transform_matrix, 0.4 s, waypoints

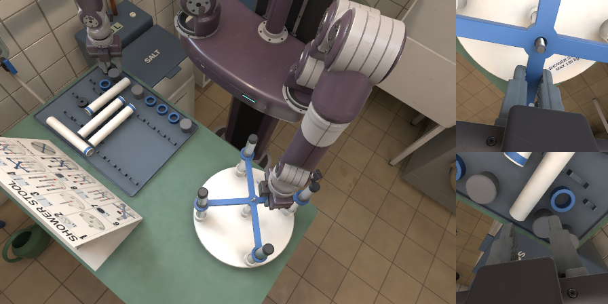R 251 -396 120, 0 1 -100, 70 -71 -1, 37. L 316 276 179, 0 0 -100, -74 -67 0, 16. Base. Camera 618 258 968, -39 -18 -90, -60 79 10
right matrix: 0.712 0.703 -0.004 0.251 0.703 -0.712 0.005 -0.396 0.001 -0.007 -1.000 0.120; gripper: 0.037
left matrix: 0.670 -0.742 -0.003 0.316 -0.742 -0.670 -0.002 0.276 -0.001 0.004 -1.000 0.179; gripper: 0.016
base: 0.000 0.000 0.000

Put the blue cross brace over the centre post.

right matrix: 0.712 0.703 -0.004 0.251 0.703 -0.712 0.006 -0.396 0.001 -0.007 -1.000 0.120
left matrix: 0.670 -0.742 -0.006 0.316 -0.742 -0.670 0.000 0.276 -0.004 0.004 -1.000 0.178; gripper: 0.000
